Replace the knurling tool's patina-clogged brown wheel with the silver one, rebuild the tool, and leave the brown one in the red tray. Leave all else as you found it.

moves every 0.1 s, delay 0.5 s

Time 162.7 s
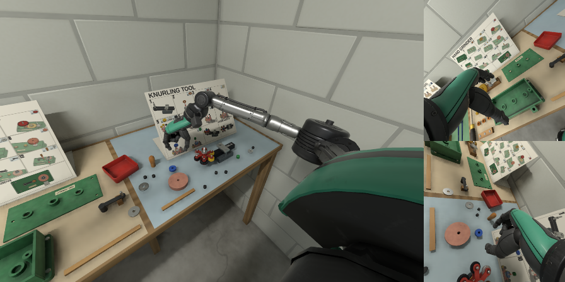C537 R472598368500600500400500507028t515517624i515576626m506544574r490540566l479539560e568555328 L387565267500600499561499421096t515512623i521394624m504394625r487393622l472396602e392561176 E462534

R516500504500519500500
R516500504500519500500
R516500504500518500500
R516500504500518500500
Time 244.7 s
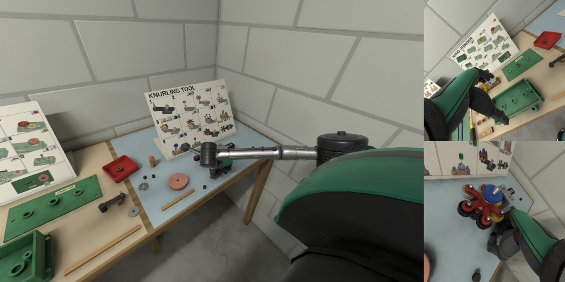C537 R510628363500600500547500588002t517533607i519557609m506543574r490540566l478539560e580559322 L387565267500600499561499421096t515512623i521394624m504394625r487393622l472396602e392561176 E462534

R500499500m500500497r500500497l500500497
Rm500500497r500500497
Rm500500497r500500497l500500498
R500500500i500496498m500500497r500501498l500501498
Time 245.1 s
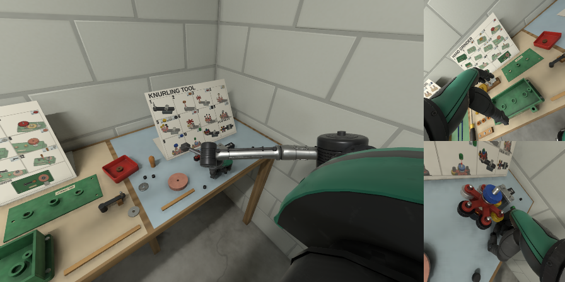C537 R510628363500600500547500588001t517534606i519557607m506543572r490540563l479539558e580559322 L387565267500600499561499421096t515512623i521394624m504394625r487393622l472396602e392561176 E462534

hold
R500498500m500501498r499501499
R500493500
R500483500m500501498r500501499l500501499
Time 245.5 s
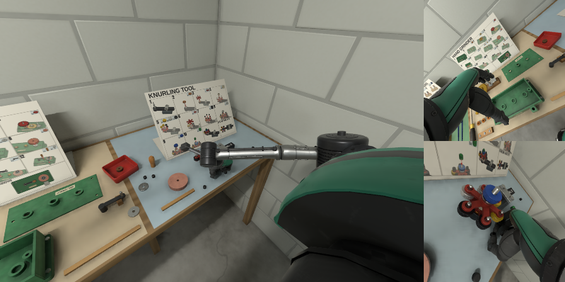C537 R510627363500600500547500588001t518534606i519557608m506543568r490540560l479539555e580559322 L387565267500600499561499421096t515512623i521394624m504394625r487393622l472396602e392561176 E462534

R500473500
R500461500
R499454502
R493456508499502500500e494490507
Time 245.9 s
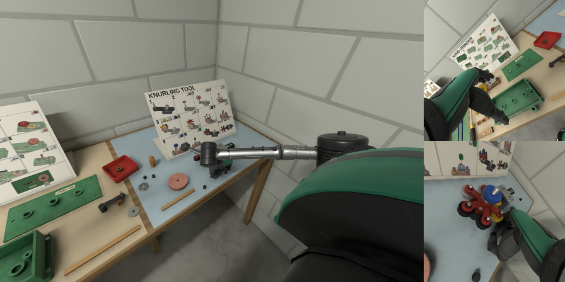C537 R510627363500600500547500588001t518534606i518557608m506544566r490541558l479540553e580559322 L387565267500600499561499421096t515512623i521394624m504394625r487393622l472396602e392561176 E462534

R487465515499504500500e484496510
R486484517500504500500
R488502514500503499500
R494509508500502499500
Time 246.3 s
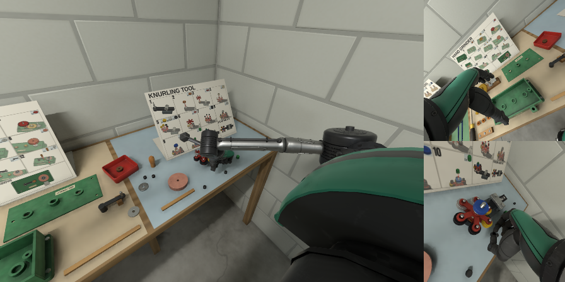C537 R510614363500600500547500588002t518534606i518557608m506545564r490542558l478541552e581556322 L387565267500600499561499421096t515512623i521394624m504394625r487393622l472396602e392561176 E462534

hold
hold
hold
hold
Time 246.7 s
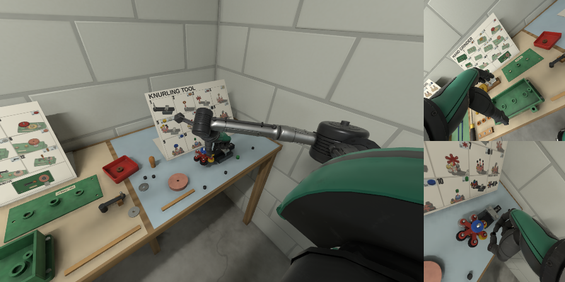C537 R505604369500600500551500586002t518534606i518557608m506545564r490542558l478541552e575555326 L387566267500600499561499421096t515512623i521394624m504394625r487393622l472396602e392561176 E462534

hold
R500506499
R500511498
R501512497
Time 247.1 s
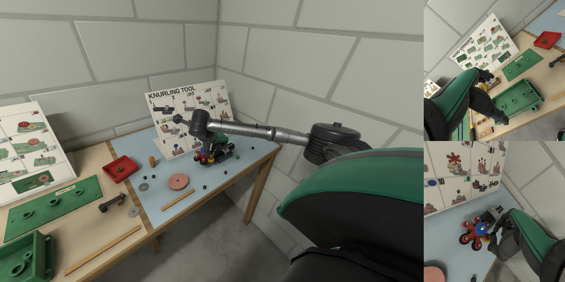C537 R504605370500600500552500585002t518534606i518557608m506545564r490542558l478541552e574556326 L387565267500600499561499421096t515512623i521394624m504394625r487393622l472396602e392561176 E462534

R500509499
R500505500
hold
hold
R500502499t500507497i502491496m500500501l500500501
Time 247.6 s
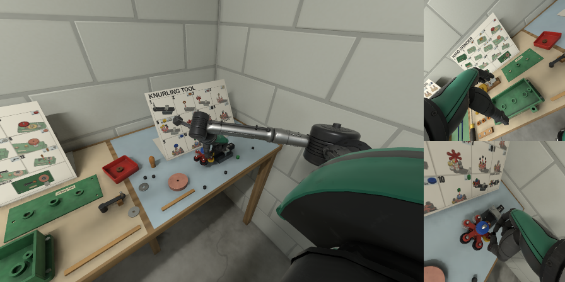C537 R505608370500600500552500585002t518534606i518557608m506545564r490542558l478541552e574557326 L387565267500600499561499421096t515512623i521394624m504394625r487393622l472396602e392561176 E462534

R500504500t501514493i503486492
R500505500t502518489i504482488l501500500
R500506500m500500499r499501499l500500499
Rt502519489i504481488l500500498
